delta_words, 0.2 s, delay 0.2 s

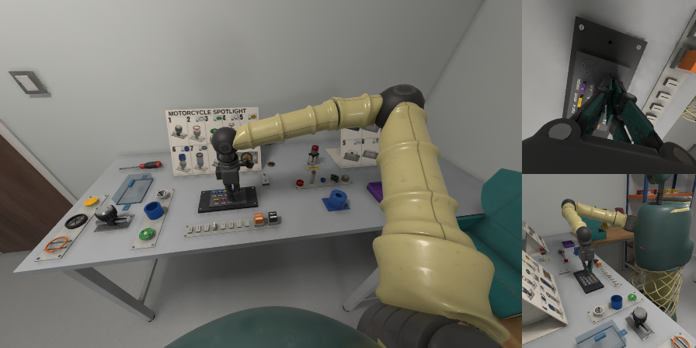R -106 488 474, 0 100 -1, 14 -1 -99, 4. Base. Head -20 39. Camera 534, 0 63 78, 100 0 0

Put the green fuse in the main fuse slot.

R right 1 down 12 tipaway 0 close 4 B500500500
